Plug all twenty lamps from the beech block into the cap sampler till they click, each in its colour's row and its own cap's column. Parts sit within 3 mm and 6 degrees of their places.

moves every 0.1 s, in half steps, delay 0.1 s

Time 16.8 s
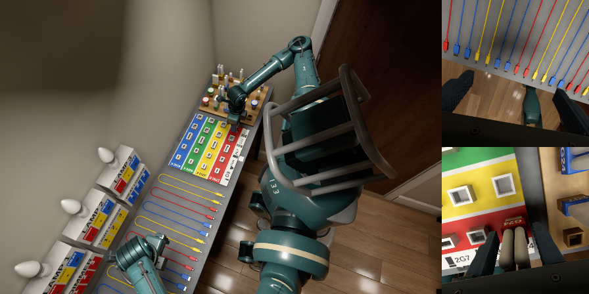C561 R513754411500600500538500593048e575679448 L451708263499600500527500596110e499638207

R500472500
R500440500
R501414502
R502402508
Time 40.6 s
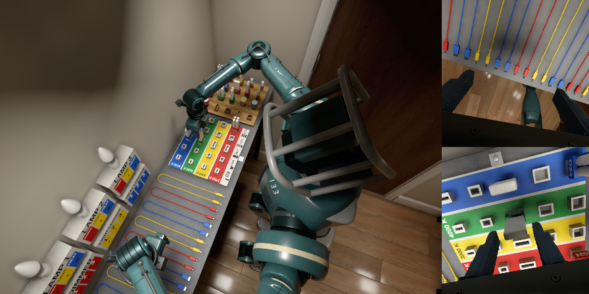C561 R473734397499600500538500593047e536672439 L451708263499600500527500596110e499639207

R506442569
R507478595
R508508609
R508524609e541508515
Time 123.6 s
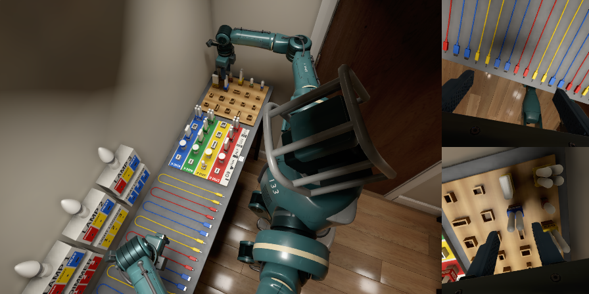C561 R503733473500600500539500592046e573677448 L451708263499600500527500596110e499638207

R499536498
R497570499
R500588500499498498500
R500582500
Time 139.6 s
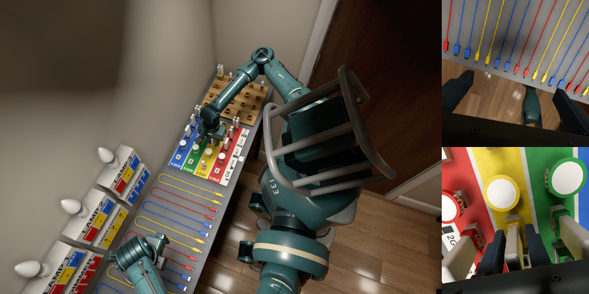C561 R488754390500600501407500538028e540685441 L451708263499600500527500596110e499638207

R500496500
R500472500
R500444500
R503420505500502500500
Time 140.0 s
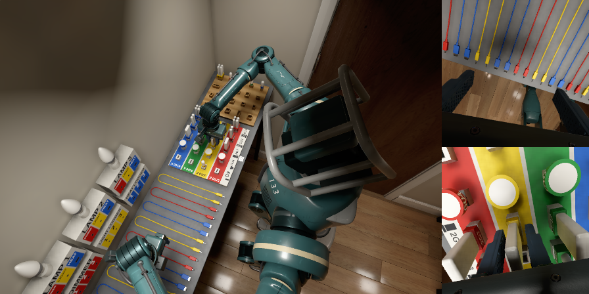C561 R488749390500600500407500538028e540682441 L451708263499600500527500596110e499638207

R509408511500508500500
R523416531500518500500
R537434550500528500500
R546462563500534500500
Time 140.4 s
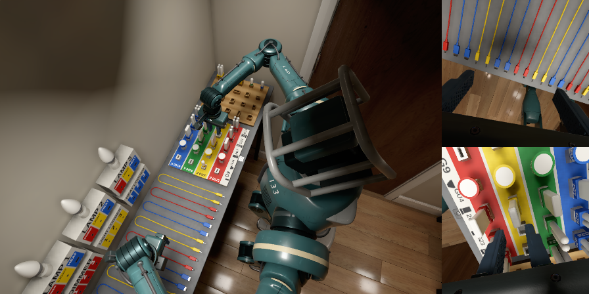C561 R492731396500600500413500549028e549676445 L451708263499600500527500596110e499638207

R550486566500536500500
R550502566500536500500
R549510567501536497500
R547512565501536497500
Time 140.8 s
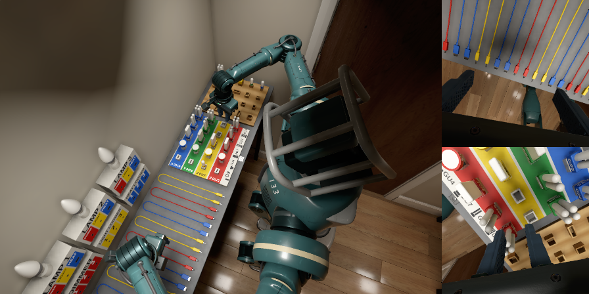C561 R502730409500600500427500568028e563677447 L451708263499600500527500596110e499638207

R549514567500536500500
R550514566500536500500
R550514566502536499500
R547512565502536499500
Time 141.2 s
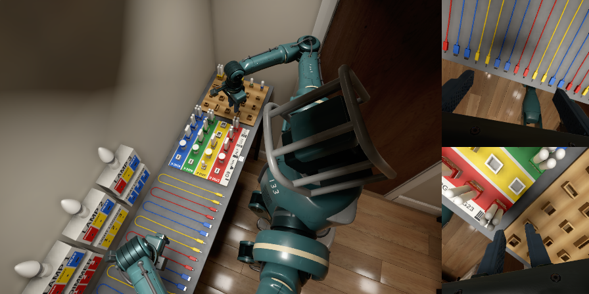C561 R513733424500600500450500587028e585678446 L451708263499600500527500596110e499638207

R549514567500538500500
R549514567500536500500
R550514568500536500500e558508480 Le502500499
R549512567502536499500
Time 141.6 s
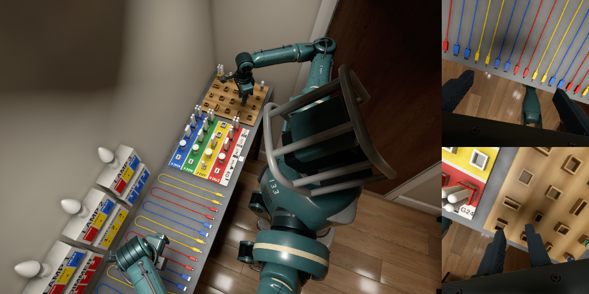C561 R524736439500600500475501597028e599679443 L451708263499600500527500596110e499638207

R549512567502538499500
R549514564500536500500
R547514565500536500500
R549512567500536500500
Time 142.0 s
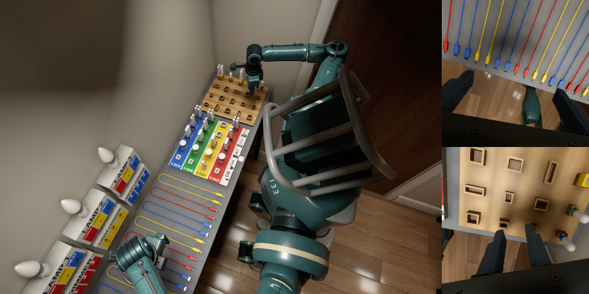C561 R533739451500600499499501600028e606679439 L451708263499600500527500596110e499638207

R549512567502536499500e527508482
R549514564502536499500e522508487
R545512561500534500500
R538510552500528500500
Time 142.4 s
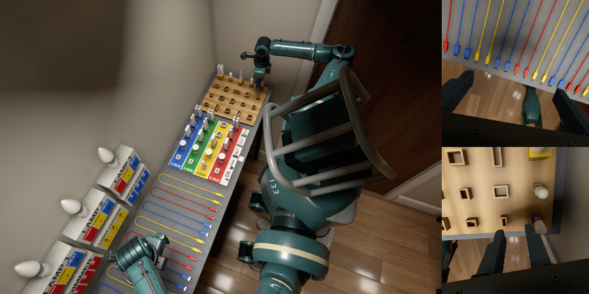C561 R544742465500600500526500597028e612680436 L451708263499600500527500596110e499638207

R528508539502522499500
R517504520502512499500
hold
R500500500
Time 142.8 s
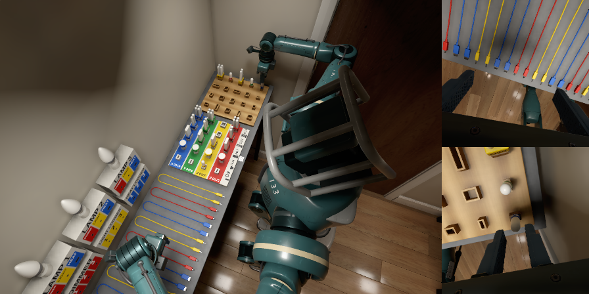C561 R549743472500600500538500592028e613680435 L451708263499600500527500596110e499638207

hold
R500506500
R500536500
R500564500498500501500
R498562501
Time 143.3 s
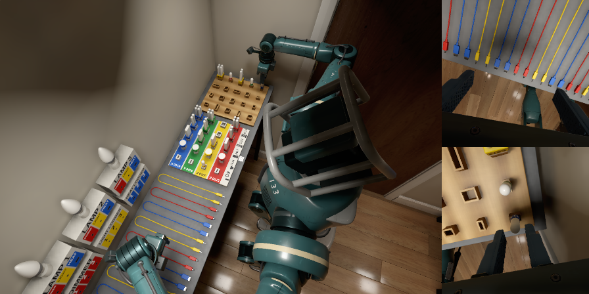C561 R549748472500600500538500593028e612679436 L451708263499600500527500596110e499638207

R498542501
R499520498
hold
hold
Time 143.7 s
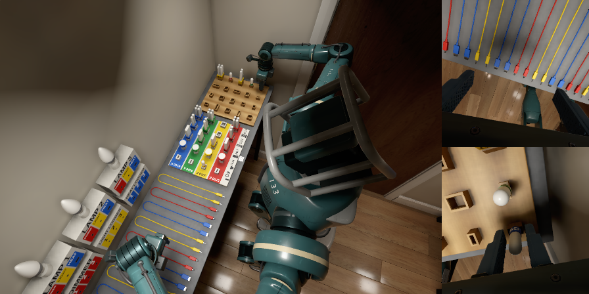C561 R548756472500600499538501593028e611679437 L451708263499600500527500596110e499638207

hold
R500500500500500500472
hold
hold
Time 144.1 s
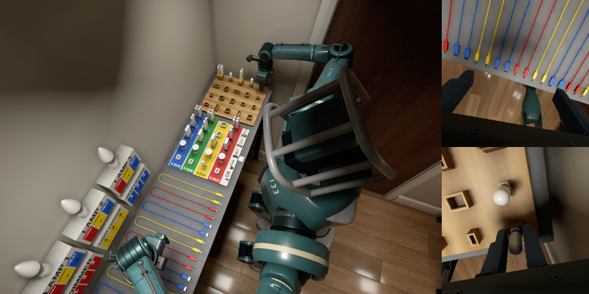C561 R549756472500600499538501592016e611679437 L451708263499600500527500596110e499638207

hold
hold
hold
R500484500
R500456500e512504493
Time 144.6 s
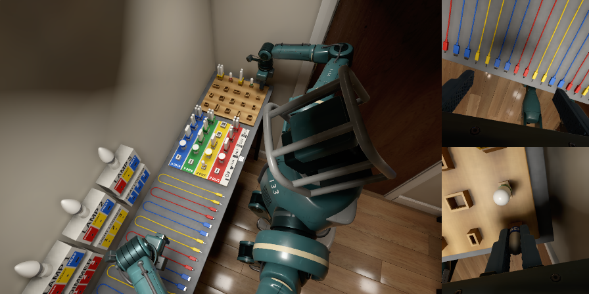C561 R549755472500600499538501593015e611679437 L451708263499600500527500596110e499638207

R494428494e514504492
R485410486e507504496
R468412470e493504504
R448428452
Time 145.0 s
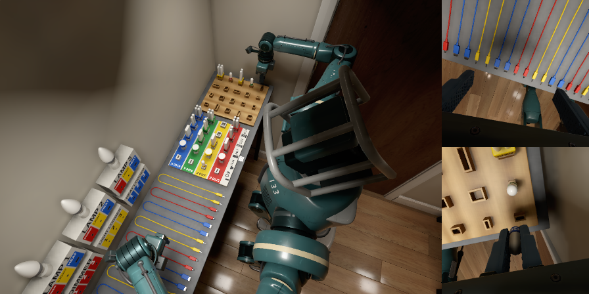C561 R545737468500600500538501593015e612680436 L451708263499600500527500596110e499638207

R435452436
R426472430
R421486426500500500500
R420492424
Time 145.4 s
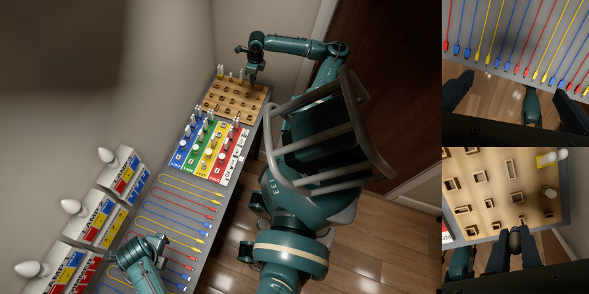C561 R530730454500600500538500592015e603679441 L451708263499600500527500596110e499638207

R422494423
R420494424
R420496424
R420496424
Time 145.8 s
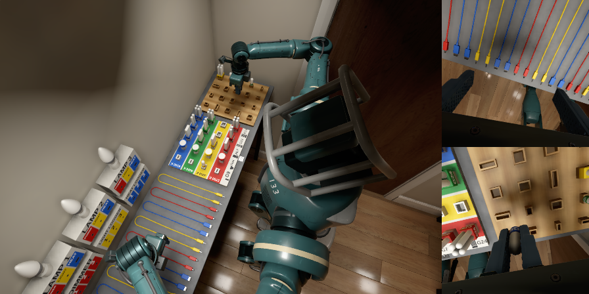C561 R513728438500600500538500592015e587678446 L451708263499600500527500596110e499638207

R420494424
R419494422
R419494422e398488497
R420494424e401486493
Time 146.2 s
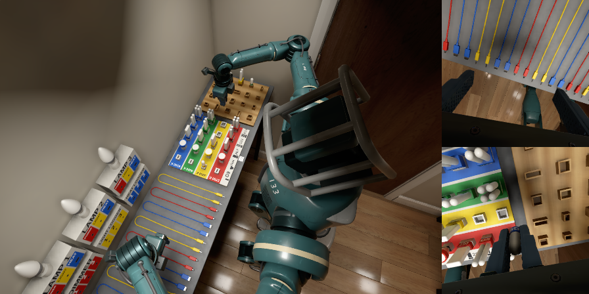C561 R496727421501600500538500592015e566677447 L451708263499600500527500596110e499638207

R420494424e395488483
R422496423
R420494424
R421494426
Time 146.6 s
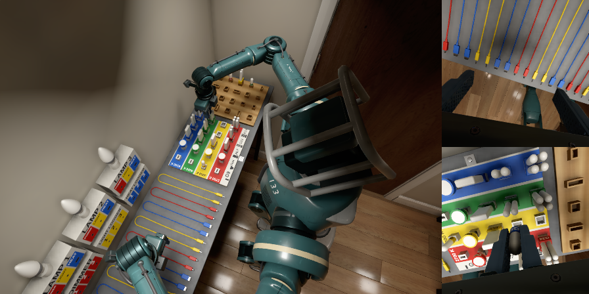C561 R479726405500600500538500592015e543675442 L451708263499600500527500596110e499638207

R422494423
R422494423
R421500426e414492441
R421510426e421496437
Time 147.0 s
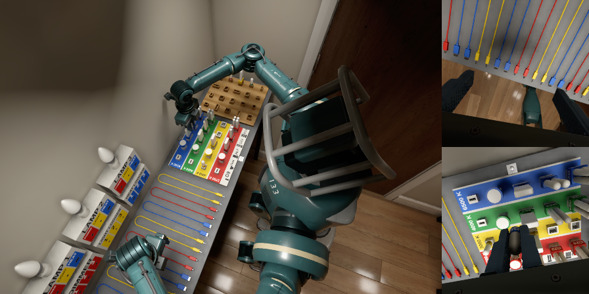C561 R464725391501600500538500592015e528674434 L451708263499600500527500596110e499638207

R429528430e430506437
R439556441
R455578459
R477586481
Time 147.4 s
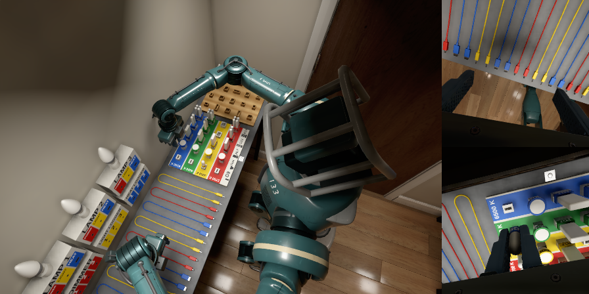C561 R449735376501600500538499592015e510678418 L451708263499600500527500596110e499638207

R492580495
R499564498
R500542500
hold
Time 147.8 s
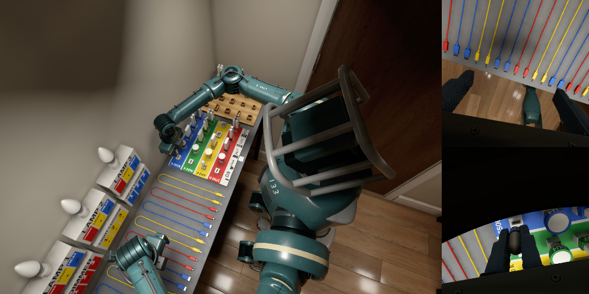C561 R448748375500600500538500592015e509684417 L451708263499600500527500596110e499638207

hold
hold
R500500500
R500502500
R500506500
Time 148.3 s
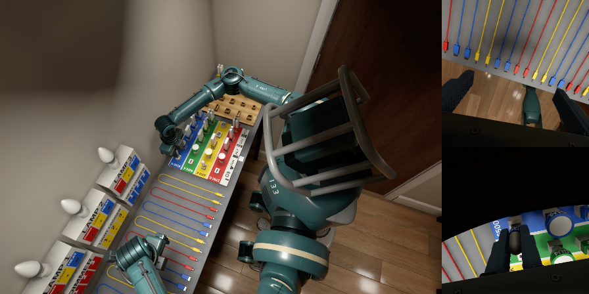C561 R448750375500600500538500592015e509685417 L451708263499600500527500596110e499638207

R501512502499498498500
R501518502
R500520500500500500500
R500518500
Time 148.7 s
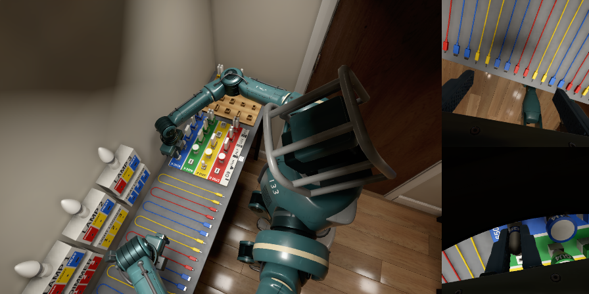C561 R448753376501600500537500593015e509687417 L451708263499600500527500596110e499638207

R502522499
R500528500e497506495
R500532500
R500532500
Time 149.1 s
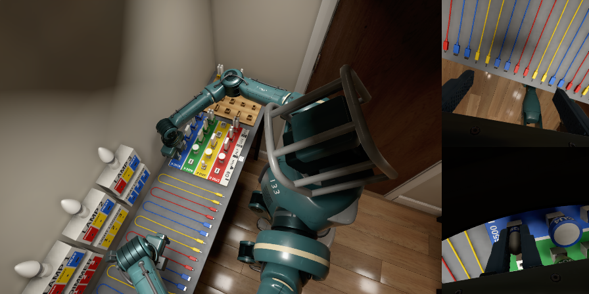C561 R448755375500600500538500593015e509687416 L451708263499600500528500596110e499638207

hold
hold
hold
R500514500
R500500500
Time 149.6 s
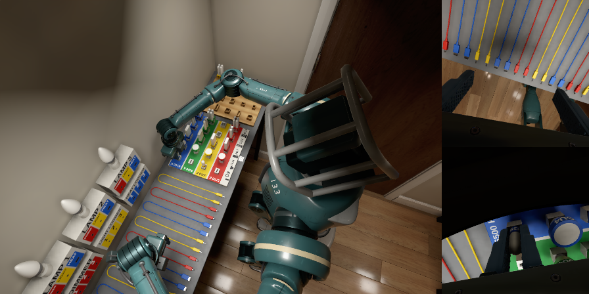C561 R448755375500600500538500593015e509687416 L451708263499600500527500596110e499638207

R500496500
hold
hold
hold
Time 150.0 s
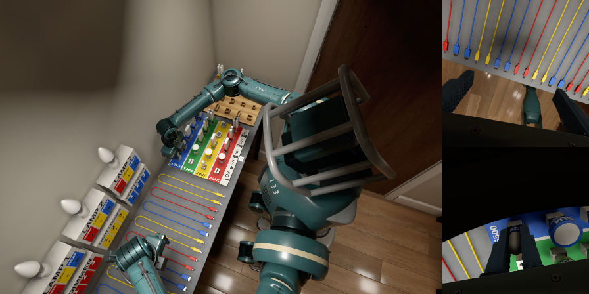C561 R448755375500600500537500593015e509687416 L451708263499600500527500596110e499638207

R500496500500500500514
hold
hold
hold
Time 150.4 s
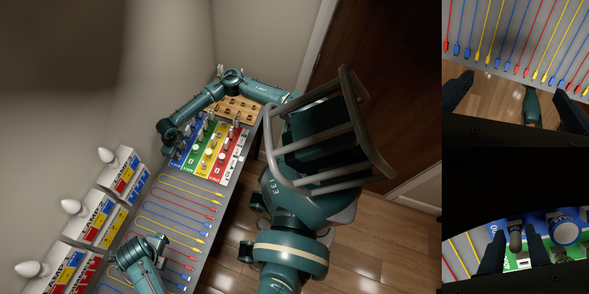C561 R448754375500600500537500593029e509687416 L451708263499600500527500596110e499638207

R500496500
R500470500
R500438500
R502410503
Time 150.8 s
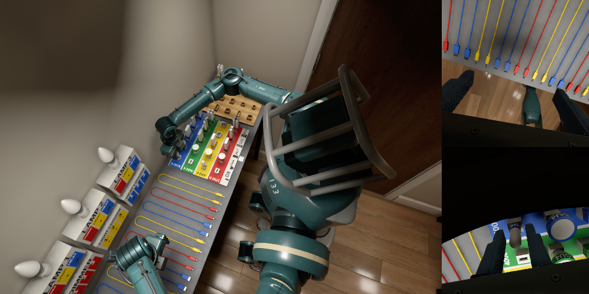C561 R448747376500600500538500593029e509684417 L451708263499600500527500596110e499638207

R508400509
R523402528e523448528 Le500502500
R543420549
R559448569
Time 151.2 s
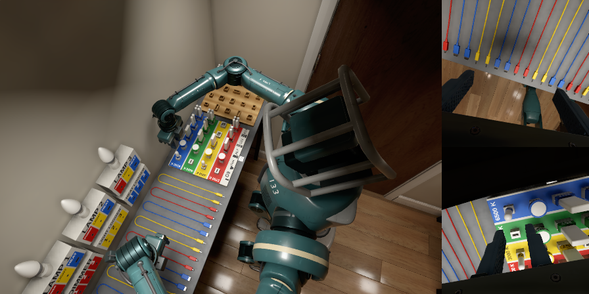C561 R453728381500600500538500593029e515674423 L451708263499600500527500596110e499638207

R568474580
R573496585
R574506586
R574510586e593502552
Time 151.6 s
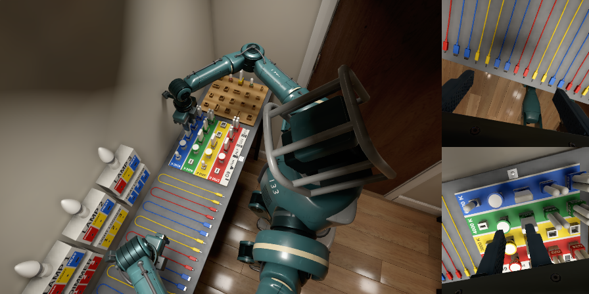C561 R468725399500600500538500593029e532675437 L451708263499600500527500596110e499638207

R574510586
R575510588
R574510586
R572510587
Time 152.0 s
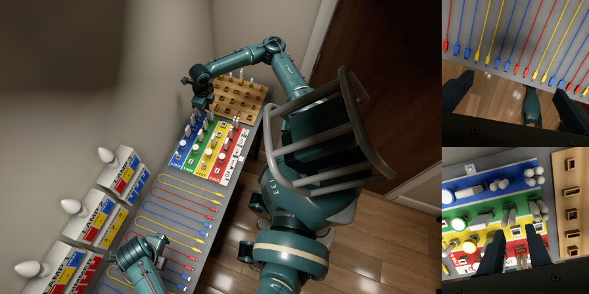C561 R482727415500600500538500593029e548675444 L451708263499600500527500596110e499638207

R571508586
R574508586
R574508586
R573510585
